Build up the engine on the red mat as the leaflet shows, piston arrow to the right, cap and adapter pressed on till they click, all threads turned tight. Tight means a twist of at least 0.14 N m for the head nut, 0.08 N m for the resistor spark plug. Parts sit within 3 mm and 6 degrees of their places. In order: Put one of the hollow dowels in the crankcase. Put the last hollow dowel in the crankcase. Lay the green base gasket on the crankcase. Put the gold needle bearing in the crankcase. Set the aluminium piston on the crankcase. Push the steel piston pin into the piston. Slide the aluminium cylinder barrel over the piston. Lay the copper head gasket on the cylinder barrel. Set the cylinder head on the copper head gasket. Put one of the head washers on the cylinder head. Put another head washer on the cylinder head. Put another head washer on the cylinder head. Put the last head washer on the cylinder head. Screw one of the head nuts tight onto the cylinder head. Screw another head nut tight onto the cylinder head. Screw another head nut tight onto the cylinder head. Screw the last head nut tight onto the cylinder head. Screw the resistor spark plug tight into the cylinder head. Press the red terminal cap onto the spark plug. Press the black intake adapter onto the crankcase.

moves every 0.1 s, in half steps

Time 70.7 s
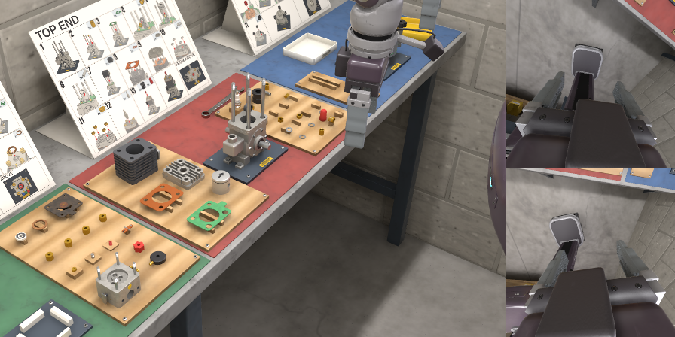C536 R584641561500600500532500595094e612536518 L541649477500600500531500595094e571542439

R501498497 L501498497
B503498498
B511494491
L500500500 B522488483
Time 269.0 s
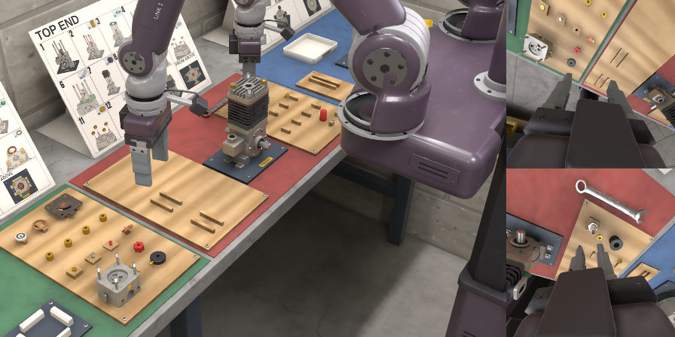C536 R499709611501600498490502599025e538597587 L455688499499600500526500596068e488569490

R510572536502428503500
R506556517503464501500
R502532503503488501500
R502512499
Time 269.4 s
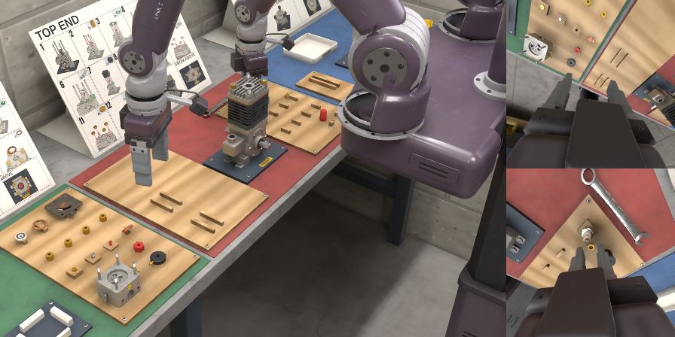C536 R500720615501600499465501594025e538609590 L455688499499600500526500596068e488569490

hold
hold
hold
R499514498500504500500
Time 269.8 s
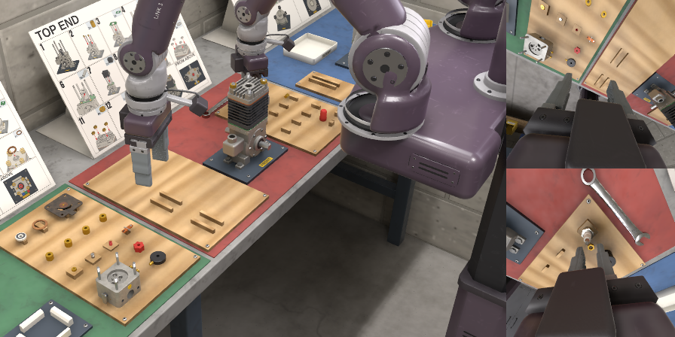C536 R500720615500600499465501594025e538609590 L455688499499600500526500596068e488569490

R496528498500508500500
R498528497
R499518498
R502508499
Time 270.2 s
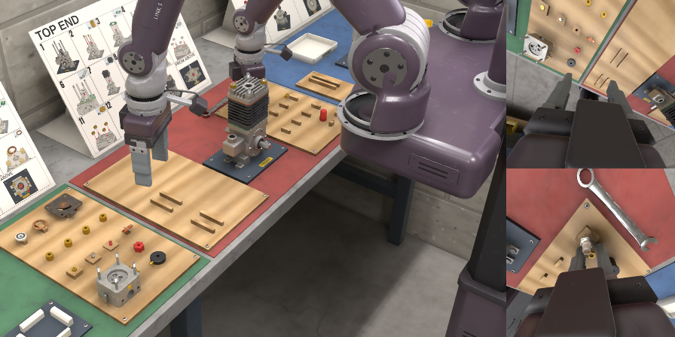C536 R499726614501600499468501595025e537615590 L455688499499600500526500596068e488569490

hold
R503498501
R503498501501500502475
hold
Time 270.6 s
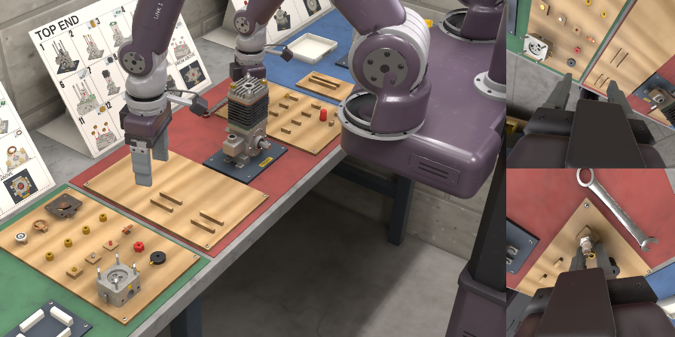C536 R499726614500600500468500595012e538615590 L455688499499600500526500596068e488569490

R502498499500500500500
hold
hold
hold
R503480501
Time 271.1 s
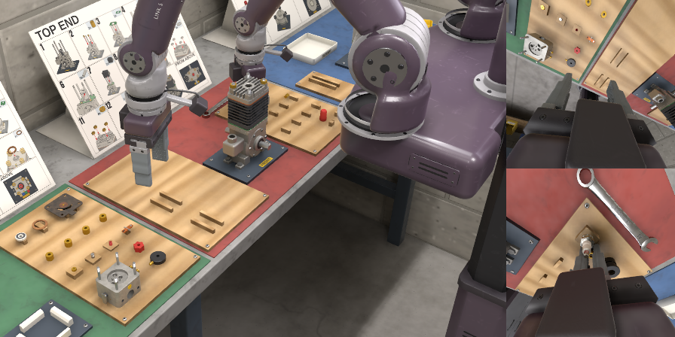C536 R499726614500600500468500595012e537615590 L455688499499600500526500596068e488569490

R502458496500494500500
R503428482500466500500
R503406463500432500500
R505390450499408498500
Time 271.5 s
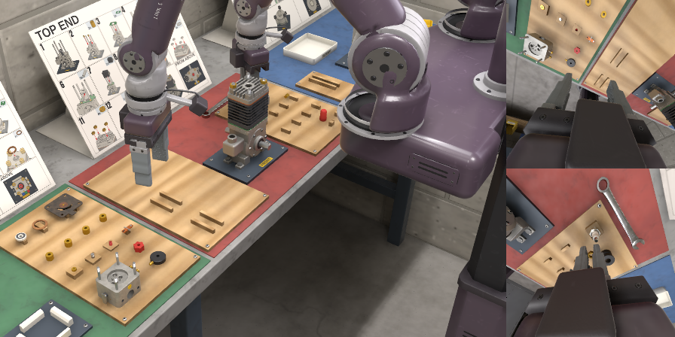C536 R499712611499600500445499584012e538601587 L455688499500600500526500596068e488569490

R505388443499394498500
R504388441499388498500
R503390440499386498500
R505400431499386498500
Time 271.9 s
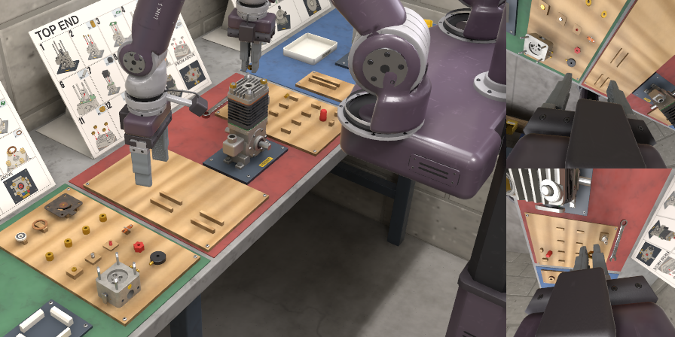C536 R499688598499600500402499518012e542579578 L455688499500600500526500596068e488569490

R506416421499386498500
R505438405501386497500
R504458392499388498500
R504476385499390498500
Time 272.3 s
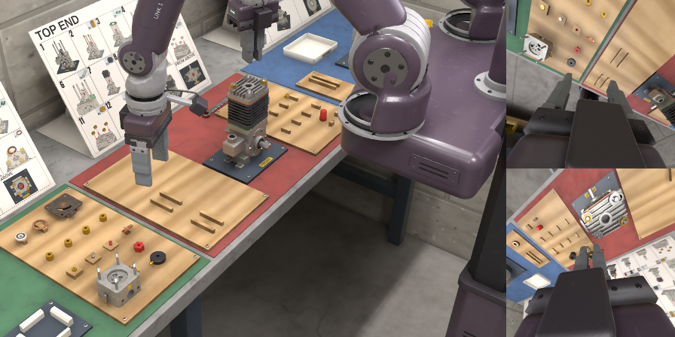C536 R500674579500600501421500438012e547566565 L455688499500600500526500596068e488569490

R503490387499398498500
R504506411497424499500
R504518441497450499500
R504524472498474501500
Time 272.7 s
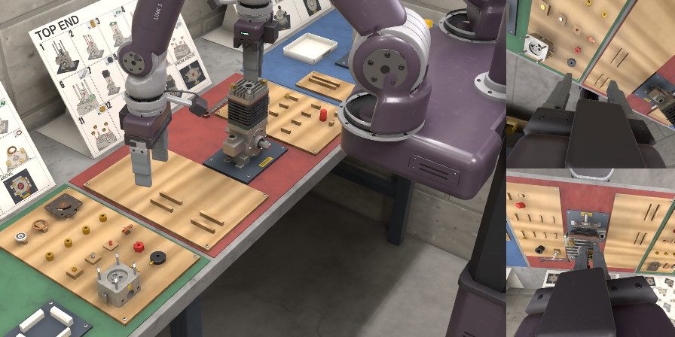C536 R500675560501600500468501405012e546565555 L455688499500600500526500596068e488569490

R502522492
R503514501
hold
hold
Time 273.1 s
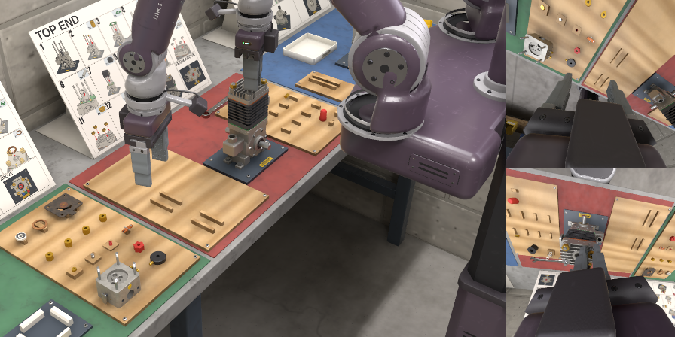C536 R500678559500600500472500404012e545567555 L455688499500600500526500596068e488569490

hold
R503504498
R502510499
R501512502
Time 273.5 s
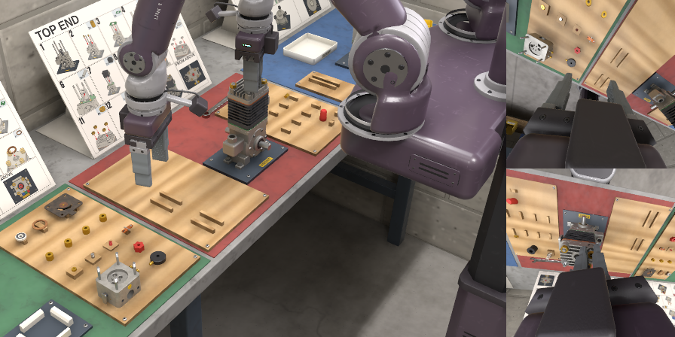C536 R500680558500600500472500404012e544568554 L455688499499600500526500596068e488569490

R503508501500508500500
R501504497500546500500
R500502496500588500500
R499502494498608501500
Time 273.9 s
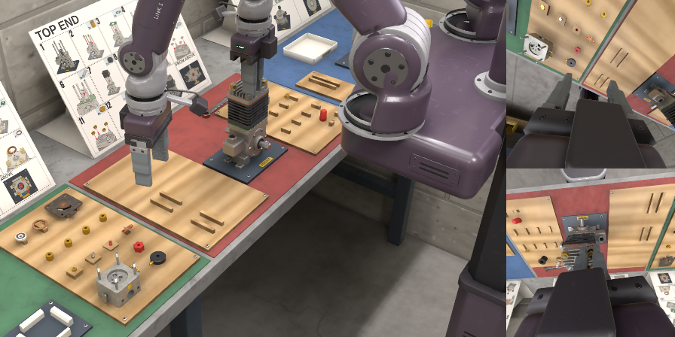C536 R500681558500600500442500419012e544569554 L455688499499600500526500596068e488569490

R497502495498612501500
R496502498500612500500
R496502498498614501500
R496502500498614501500
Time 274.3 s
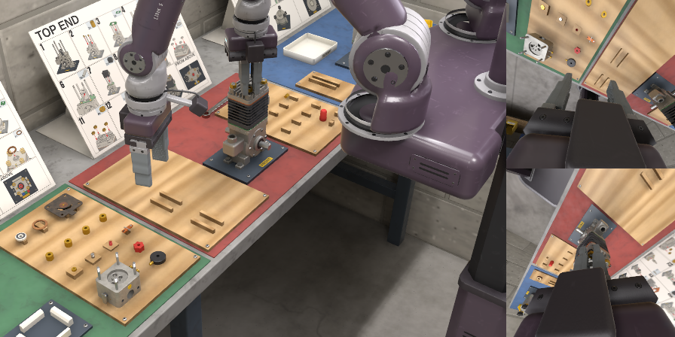C536 R499681558500600500401500489012e543569554 L455688499499600500526500596068e488569490

R496502500498612501500
R497502502498612501500
R498502504498614501500
R498500504500614500500
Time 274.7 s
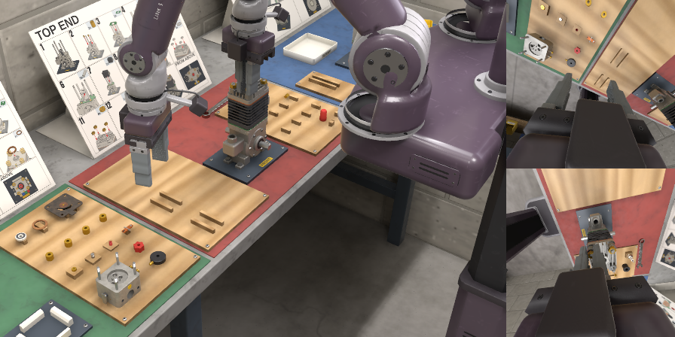C536 R497681558500600500426500567012e542570554 L455688499499600500526500596068e488569490

R499500506500612500500
R500500507498612501500
R501500506498614501500
R502500508500614500500
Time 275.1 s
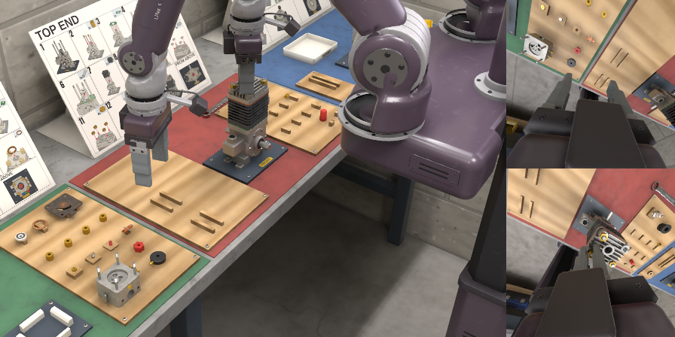C536 R497681559500600500501500600012e542570555 L455688499499600500526500596068e488569490

R504500507500612500500
R506500506500612500500
R506500506500614500500
R508500505500612500500
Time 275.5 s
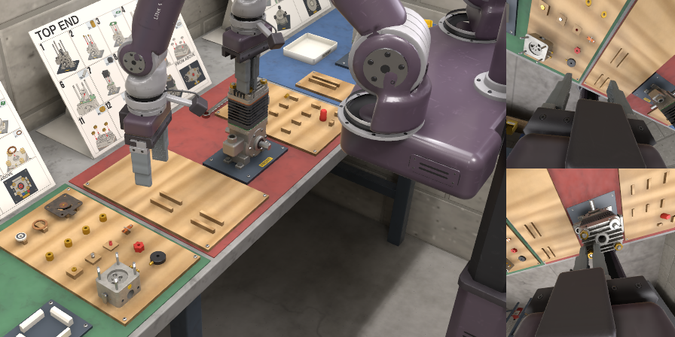C536 R497681560500600500576500566012e542570556 L455688499499600500526500596068e488569490

R509500504500612500500
R508500502500612500500
R510500501500612500500
R509500499500612500500
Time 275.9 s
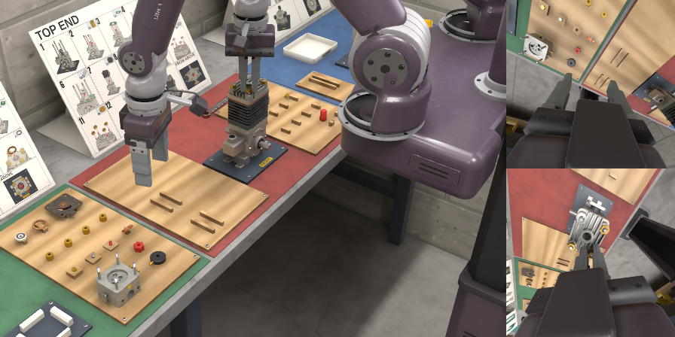C536 R499681561500600500599500487012e543570556 L455688499499600500526500596068e488569490

R508500498500612500500
R510500496500612500500
R507498496500612500500
R506498494500612500500
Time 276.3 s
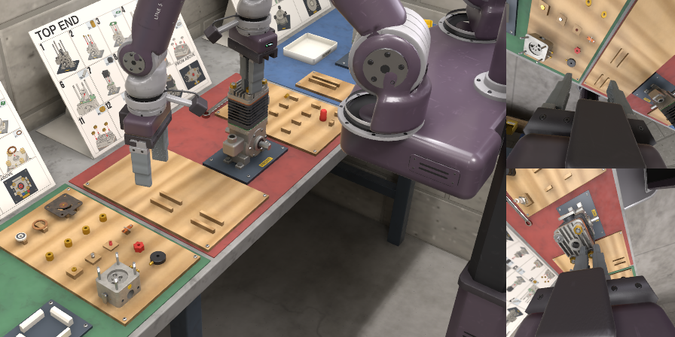C536 R500681560501600500556500417012e543569555 L455688499500600500526500596068e488569490

R506498494500604500500
R504498495500564500500
R503498498500522500500
hold
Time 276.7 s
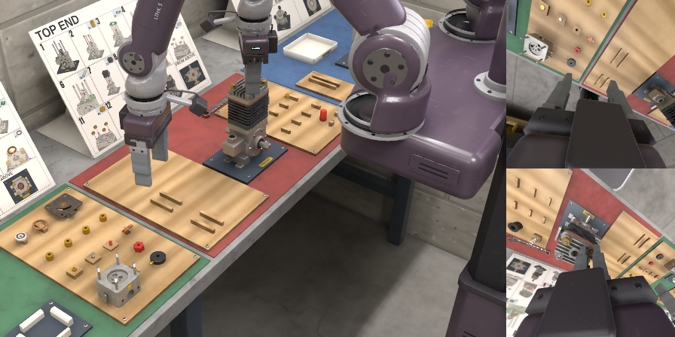C536 R500681559501600500510500400012e544569555 L455688499500600500526500596068e488569490

hold
R503498501500500500510
R503498501500500500507
R503498501500492500500
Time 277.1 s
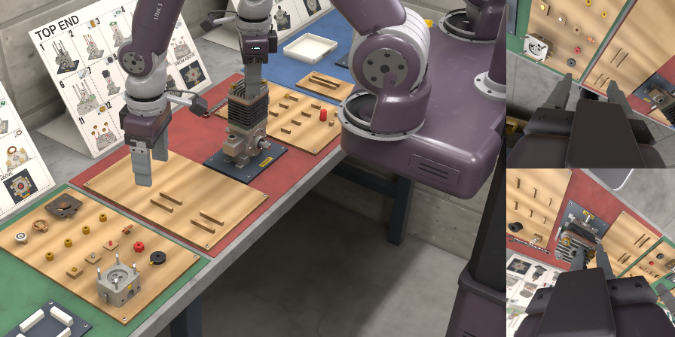C536 R500681559501600500510500400019e543569555 L455688499499600500526500596068e488569490

R501500502498452501500
R499500503498408501500
R498498504501388502500
R497498502501384502500
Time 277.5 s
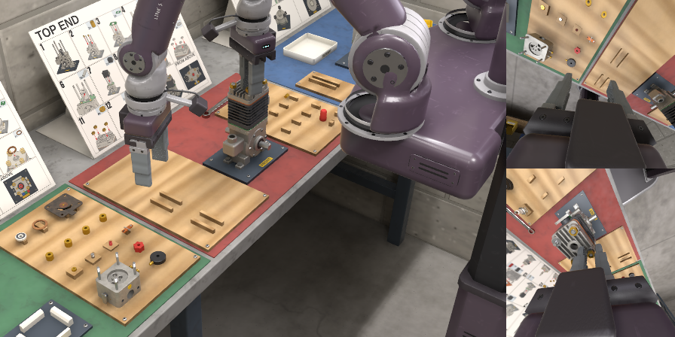C536 R499681560500600500562500421019e543569555 L455688499500600500526500596068e488569490

R497498499500384500500
R499498498500384500500
R501498497500384500500
R501498497500384500500
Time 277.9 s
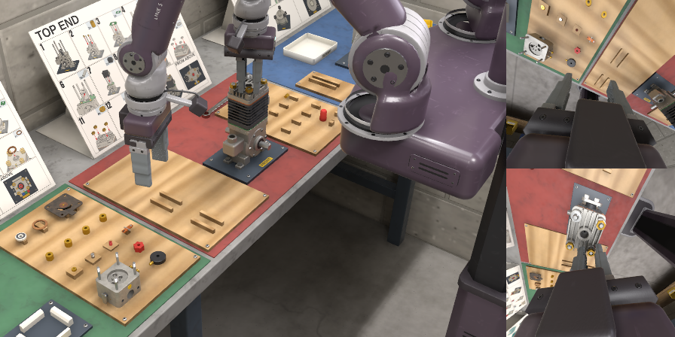C536 R498681559500600500600500497019e543570555 L455688499500600500526500596068e488569490

R502498499500384500500
R504498500500384500500
R504498500500384500500
R503498501500386500500
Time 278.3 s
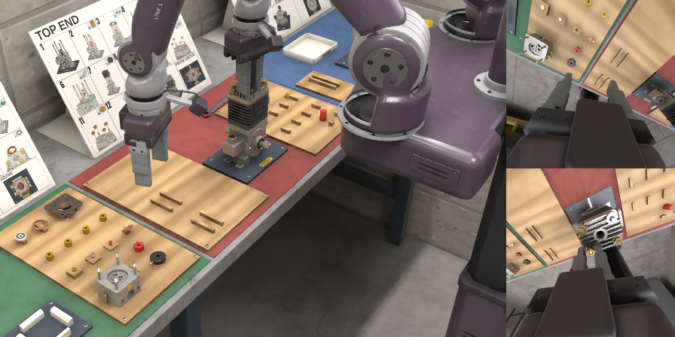C536 R498681559500600500566500575019e543569555 L455688499500600500526500596068e488569490

R503498501500386500500
R503498501500384500500
R503498501500384500500
R503498501500384500500
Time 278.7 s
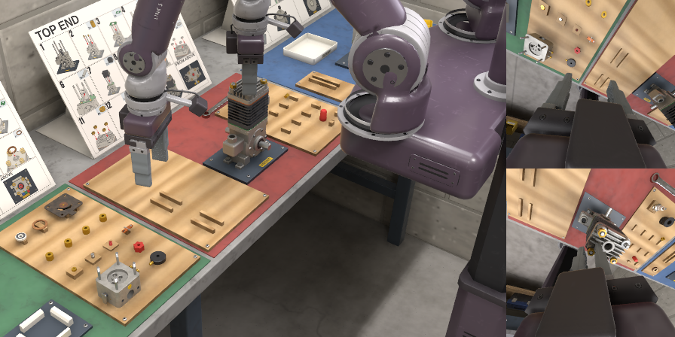C536 R498681559500600500486500599019e543569555 L455688499500600500526500596068e488569490

R503498501500384500500
R503500501500384500500
R503500501501384502500
R503498501501384502500
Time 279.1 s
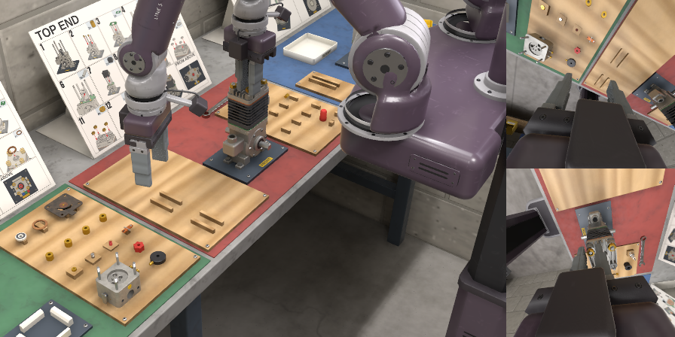C536 R498681559500600500415500552019e543570555 L455688499500600500526500596068e488569490

R504498500500384500500
R504498500500384500500
R503498501500384500500
R503498501500392500481
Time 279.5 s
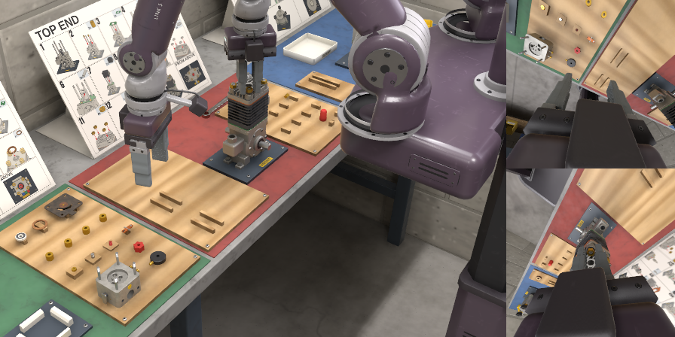C536 R498681559501600500405500468019e543570555 L455688499500600500526500596068e488569490

R503498501500434500500
R503498501499478503500
hold
R503498501500508500500
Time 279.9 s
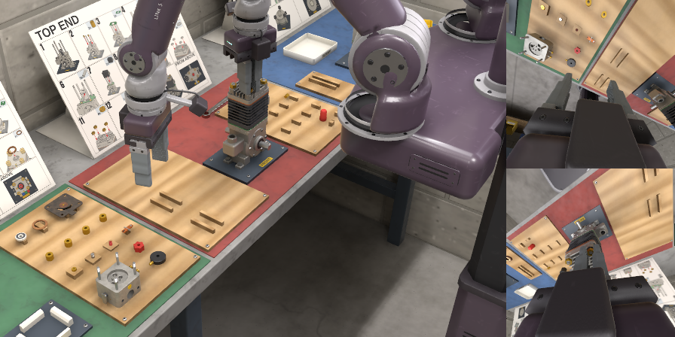C536 R498681559500600500419500442012e543569555 L455688499500600500526500596068e488569490

R503498501500548500500
R503498501500592500500
R503498501500612500500
R503498501500616500500
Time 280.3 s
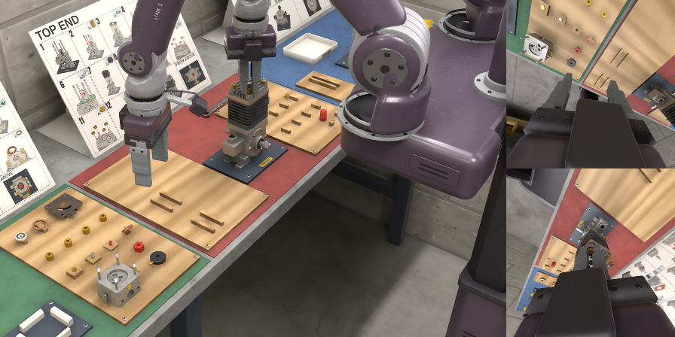C536 R498681559500600500400500495012e543569555 L455688499500600500526500596068e488569490

R503498501500616500500
R503498501500616500500
R503498501500616500500
R503498501500616500500
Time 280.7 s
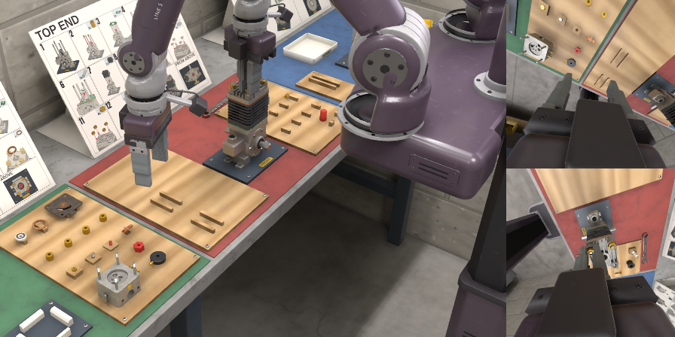C536 R498681559501600500432500574012e543570555 L455688499500600500526500596068e488569490

R503498501498616501500
R503498501498616501500
R503498501500616500500
R503498501500616500500
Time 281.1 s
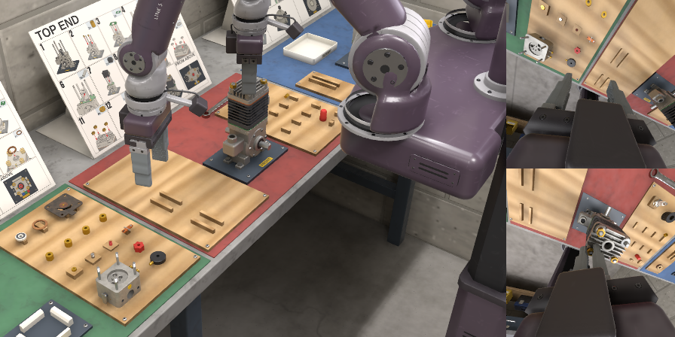C536 R498681559500600500513500599012e543570555 L455688499500600500526500596068e488569490

R503498501500616500500
R503498501500616500500
R503498501500616500500
R503498501500616500500
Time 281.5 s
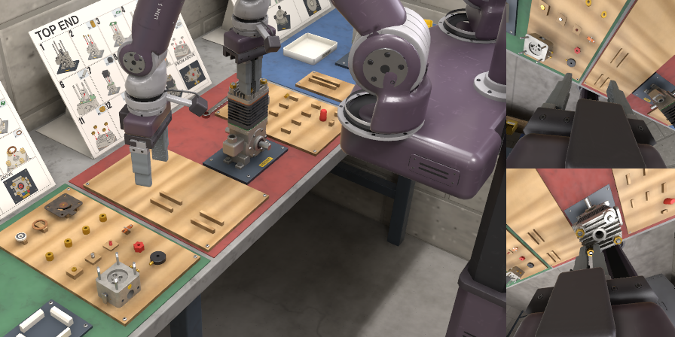C536 R498681559501600500584499553012e543570555 L455688499499600500526500596068e488569490

R502498499500616500500
R502498499501616502500
R502498499501616502500
R502498499498616501500
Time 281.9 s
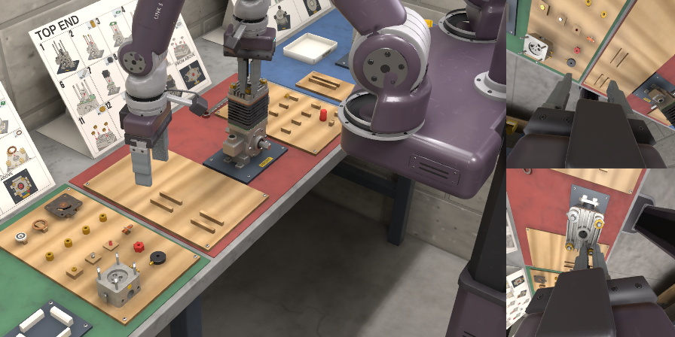C536 R498681559501600500595499469012e542570555 L455688499499600500526500596068e488569490

R502498499498616501500
R502498499501616502500
R502498499501616502500
R502498499500608500500
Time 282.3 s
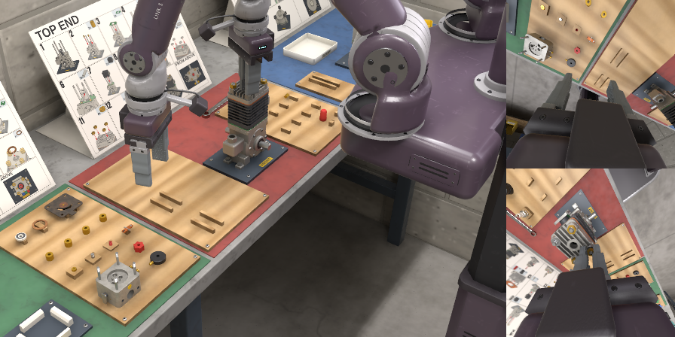C536 R499681559500600500538500407012e543570555 L455688499499600500526500596068e488569490

R502498499500568500500
hold
R502498499498504501500
hold
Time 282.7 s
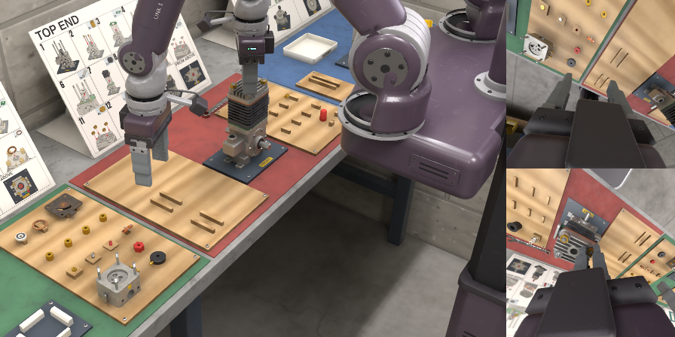C536 R499681559501600500508500400012e543570555 L455688499499600500526500596068e488569490

hold
R502498499501500502510
R502498499501500502507
hold
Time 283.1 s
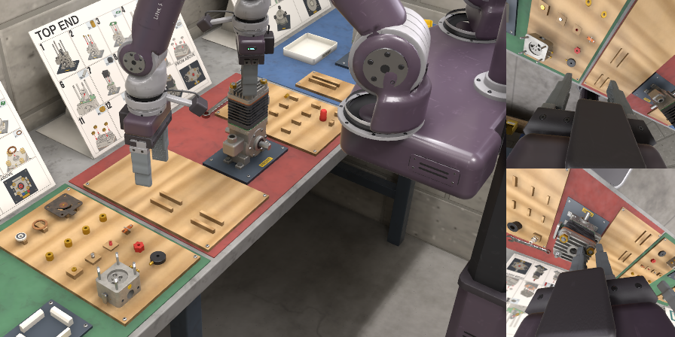C536 R498681559500600500507500400019e543569555 L455688499500600500526500596068e488569490

hold
R504498502500492500500
R504498502500450500500
R503498501500408500500
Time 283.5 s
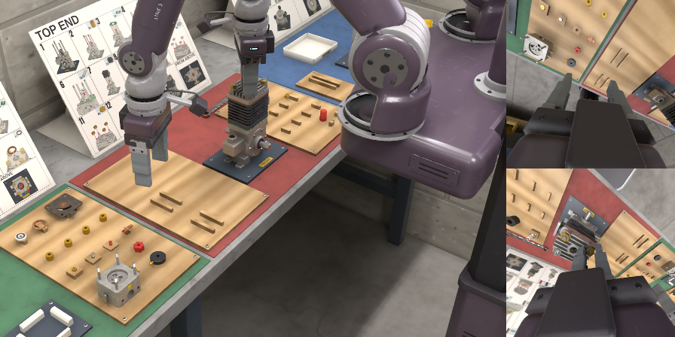C536 R498681559500600500523500403019e543569555 L455688499500600500526500596068e488569490

R503500501500388500500
R503500501500384500500
R503498501500384500500
R504498500500384500500
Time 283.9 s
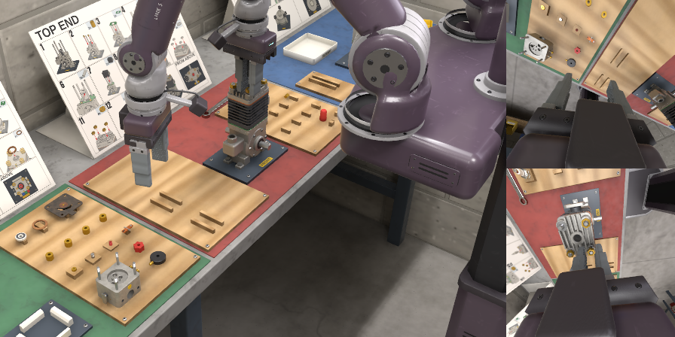C536 R498681559500600500589500453019e543570555 L455688499500600500526500596068e488569490

R504498500500384500500
R503498501500384500500
R503498501500384500500
R503498501500384500500
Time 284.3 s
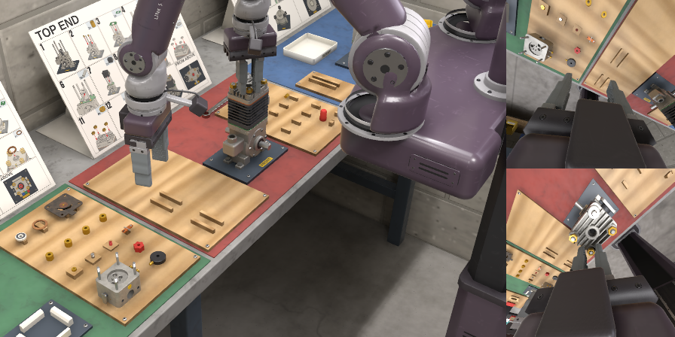C536 R498681559500600500592500538019e543569555 L455688499500600500526500596068e488569490

R503498501500384500500
R503498501500384500500
R503498501500384500500
R503498501500386500500
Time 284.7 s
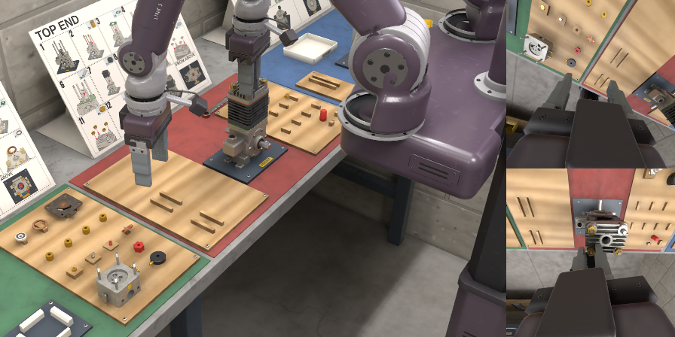C536 R498681559500600500530500595019e543569555 L455688499500600500526500596068e488569490

R503498501500386500500
R504500500500384500500
R504500500501384502500
R503498501501384502500
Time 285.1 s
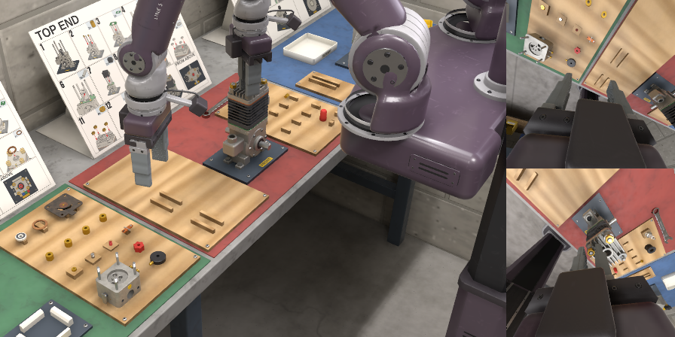C536 R498681559500600499447500585019e543570555 L455688499500600500526500596068e488569490

R503498501500384500500
R503498501500384500500
R503498501501384502500
R503498501501384502500
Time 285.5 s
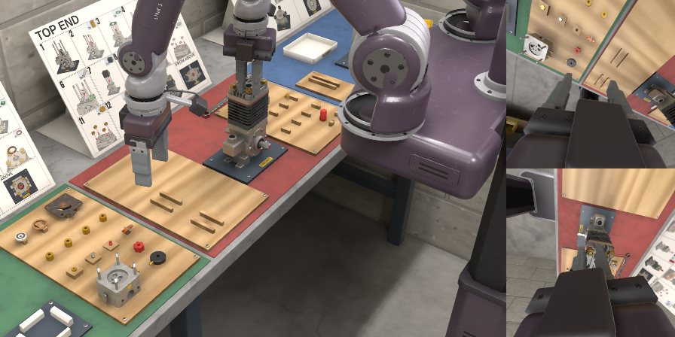C536 R498681559500600499401500513019e543570555 L455688499500600500526500596068e488569490

R503498501500384500500
R503498501500392500481
R503498501501434502500
R503498501501476502500
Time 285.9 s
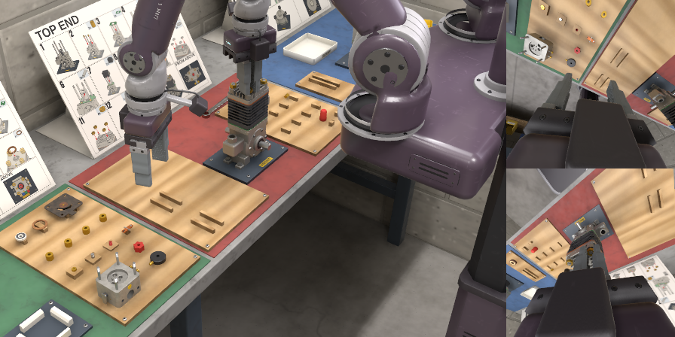C536 R498681559500600500417500445012e543570555 L455688499499600500526500596068e488569490

hold
R503498501500510500500
R503498501500550500500
R503498501500592500500
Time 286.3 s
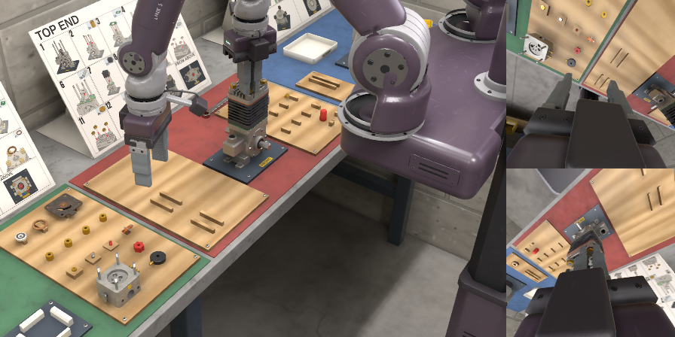C536 R498681559500600500410500457012e543570555 L455688499500600500526500596068e488569490

R503498501500612500500
R503498501500614500500
R503498501500616500500
R503498501500616500500
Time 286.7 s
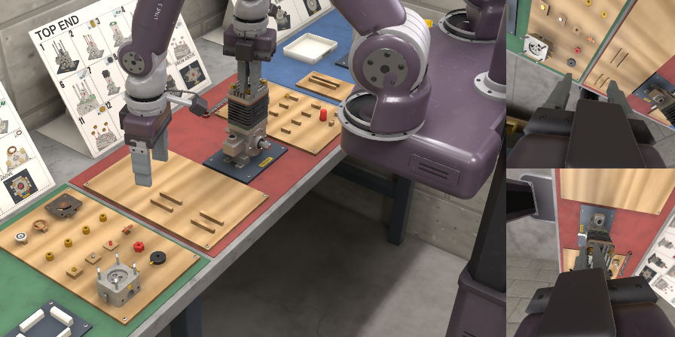C536 R498681559500600500408500539012e543570555 L455688499500600500526500596068e488569490

R503498501500616500500
R503498501500616500500
R503498501500616500500
R503498501498616501500
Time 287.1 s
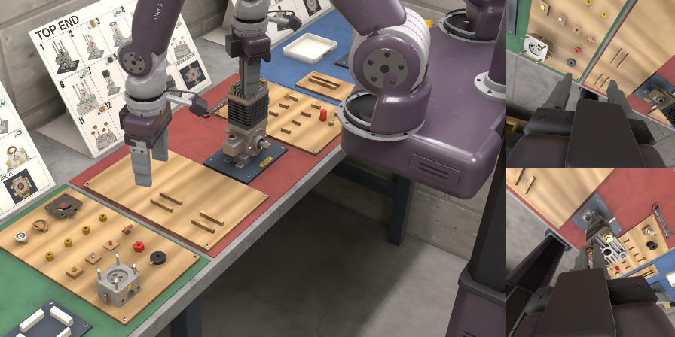C536 R498681559501600500471500596012e543570555 L455688499500600500526500596068e488569490

R503498501498616501500
R503498501500614500500
R503498501500614500500
R503498501500616500500
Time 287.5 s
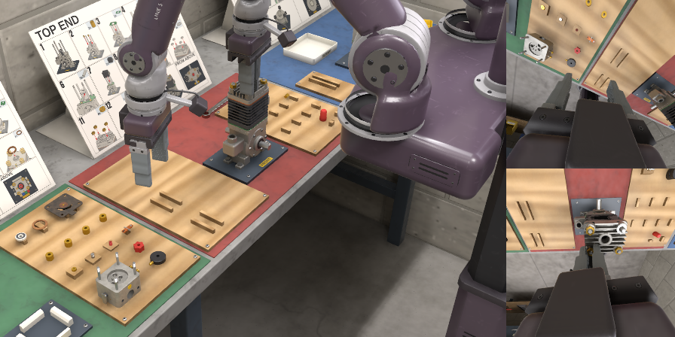C536 R498681559501600500554500584012e543570555 L455688499500600500526500596068e488569490

R503498501500616500500
R503498501501616502500
R503498501501616502500
R503498501498616501500
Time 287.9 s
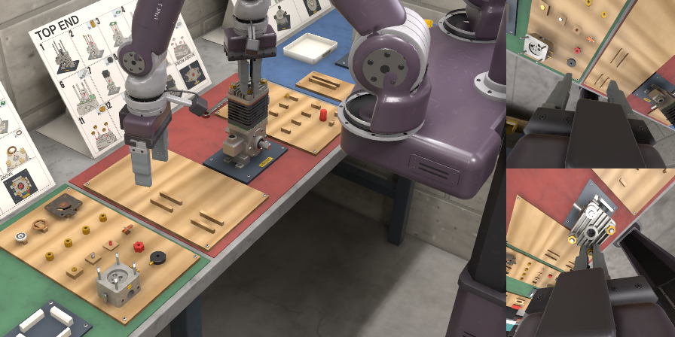C536 R498681559501600500599499512012e542570555 L455688499500600500526500596068e488569490

R503498501498616501500
R503498501500616500500
R503498501500616500500
R503498501501614502500
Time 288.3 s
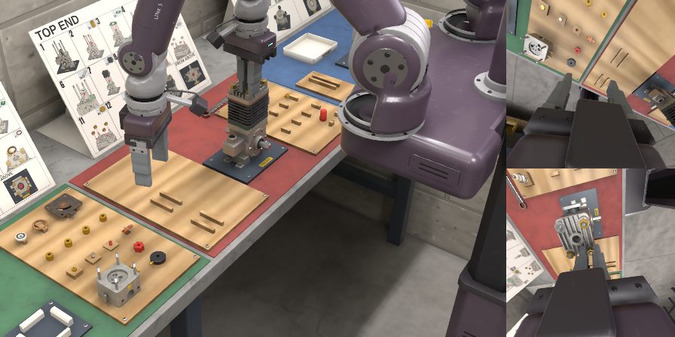C536 R498681559501600499573499431012e542570555 L455688499499600500526500596068e488569490

R503498501501614502500
R503498501500608500500
R503498501500568500500
R503498501500524500500
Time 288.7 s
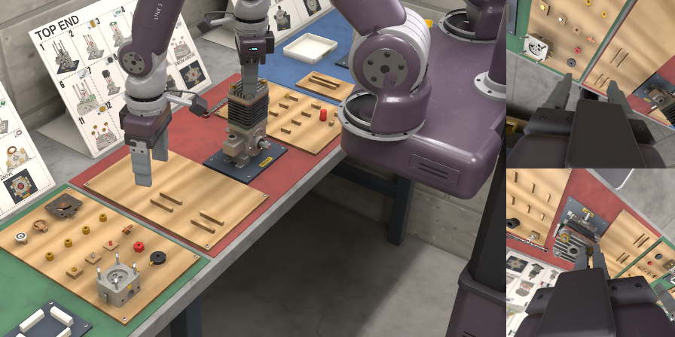C536 R498681559500600500510500400012e543570555 L455688499500600500526500596068e488569490

hold
hold
R503498501500500500510
R503498501500500500507
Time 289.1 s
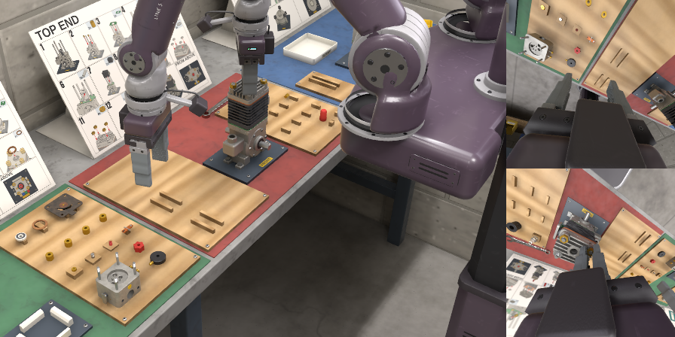C536 R498681559500600499508499400013e543570555 L455688499500600500526500596068e488569490

hold
hold
R504500500500474500500
R504498500500428500500
